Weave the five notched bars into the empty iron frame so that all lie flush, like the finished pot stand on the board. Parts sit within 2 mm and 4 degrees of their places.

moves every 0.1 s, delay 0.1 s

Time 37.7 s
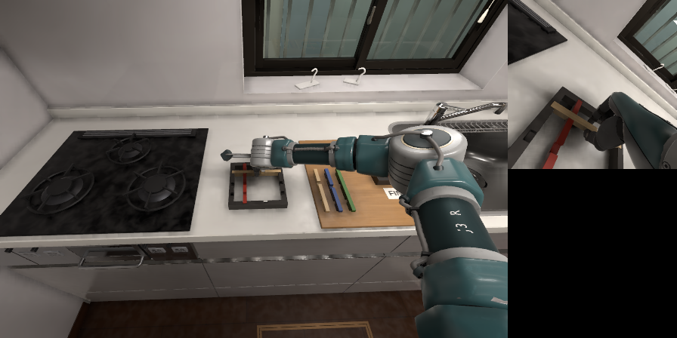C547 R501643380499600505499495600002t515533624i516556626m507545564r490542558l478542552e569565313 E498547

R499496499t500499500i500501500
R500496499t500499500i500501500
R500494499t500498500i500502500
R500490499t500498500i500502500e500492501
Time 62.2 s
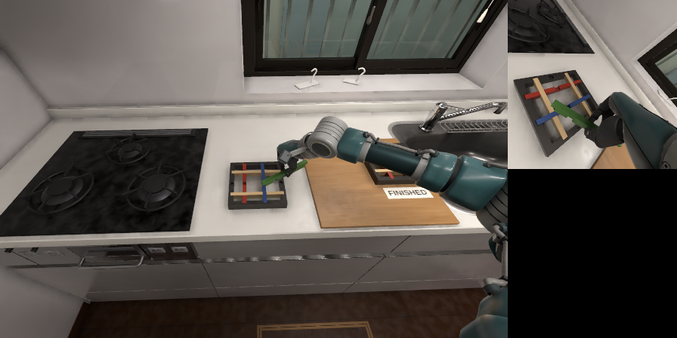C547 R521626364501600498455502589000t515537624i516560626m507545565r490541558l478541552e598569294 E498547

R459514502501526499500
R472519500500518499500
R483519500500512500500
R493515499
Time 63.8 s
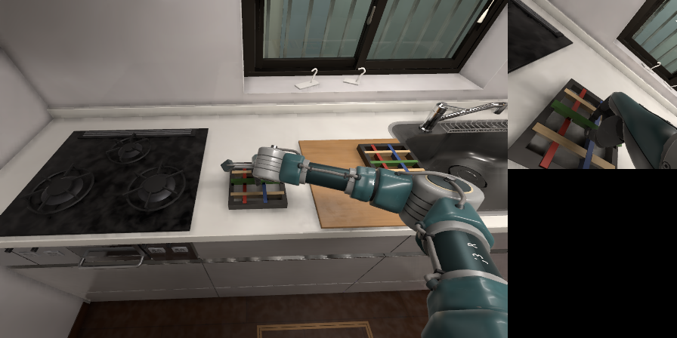C547 R501639366496600505497495600000t515537624i516560626m507545565r490541558l478541552e580583303 E498547

R500507499
R500507499
R499506499
R499506499
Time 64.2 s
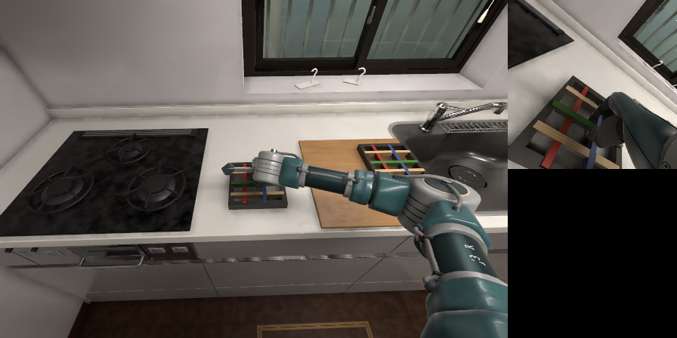C547 R502642366496600504497495600000t515537624i516560626m507545565r490541558l478541552e580584303 E498547

R499506499
hold
hold
Rt501505498i501494498r500501499
R499500499t500502499i500498499r500501500
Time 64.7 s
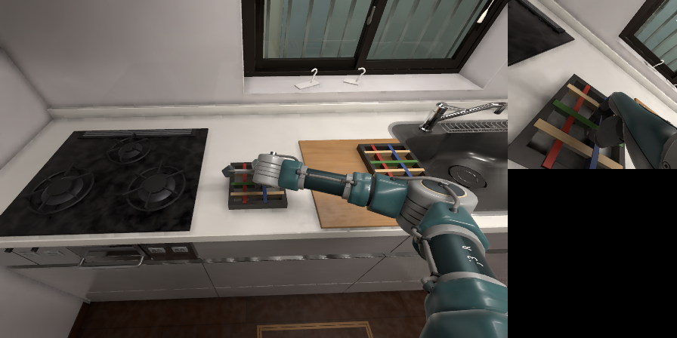C547 R502644366496600505497495600001t515536624i516560625m507545565r490542557l478541552e579585303 E498547

R499499499t500499500i500501500r500499500
R499498499t500499500i500501500r500499500
R499495499t500498500i500502500e501496501
R500489499t500498500i500502500e502492502
R502478498t500493500i499505500m500500501r500500502l500499501e505488502
R505466496t500489500i499510500m500498504r500498503l500499504e508484501
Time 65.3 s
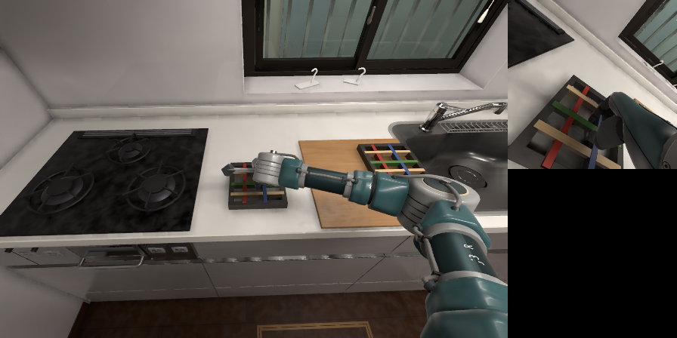C547 R502642366496600505497495600004t514534624i516562625m507545565r490541558l478541552e580584303 E498547

R512455493499500499500t501489500m500499503r500499505e515478498
R520450489498500498500m500498505r500500504l500500503e520473495
R525453487497500498500m499500506r500501503
R526462486497500498500t500499500r500501503l500500502
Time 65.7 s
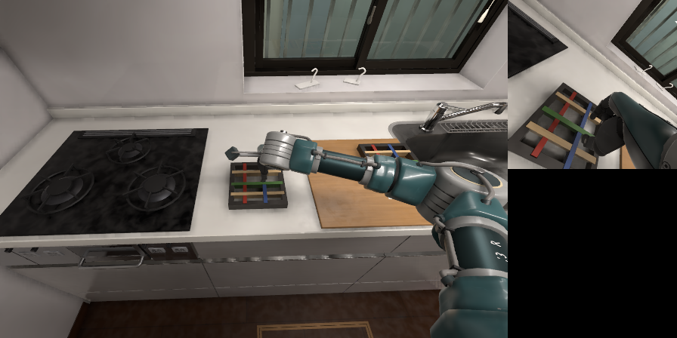C547 R507624363497600504497496600020t515523624i515571625m507543569r490540562l478540556e586574302 E498547

R521474489498500498500m500500502r500500502
R513484493m500501501r500500502
R505493497499500499500l501499501
R500498499
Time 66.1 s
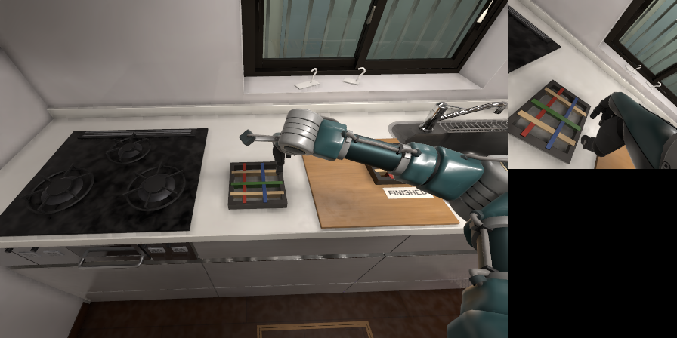C547 R516612359499600501497499600021t515521624i515572625m506543573r490540565l478540558e593568298 E498547

Rm500500501
Rl500499501
hold
hold
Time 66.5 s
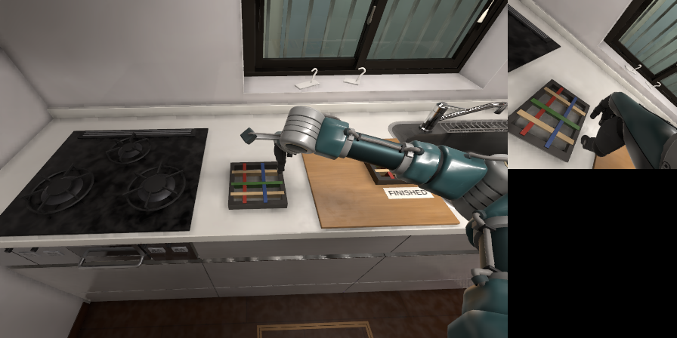C547 R517612359500600500497500600021t515521624i515572625m506543574r490540566l479539559e593568298 E498547

hold
hold
hold
hold
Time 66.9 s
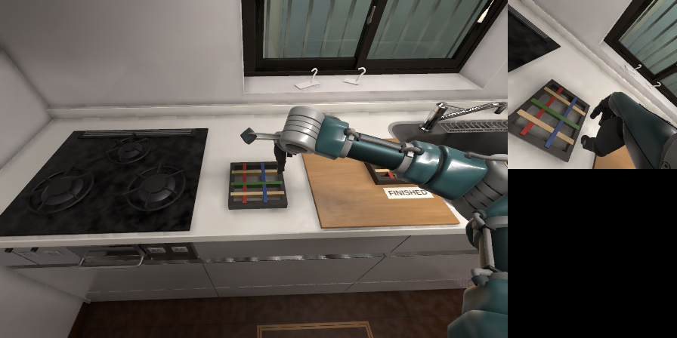C547 R517612359500600500497500600021t515521624i515572625m506543574r490540566l478539560e593568298 E498547

hold
hold
hold
hold
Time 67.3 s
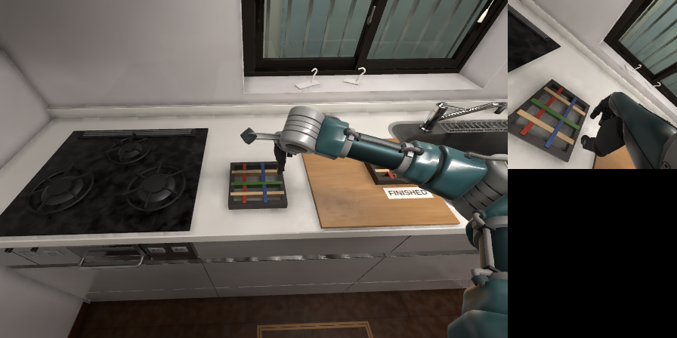C547 R517612359500600500497500600021t515521624i515572625m506543574r490540566l478539560e593568298 E498547

done
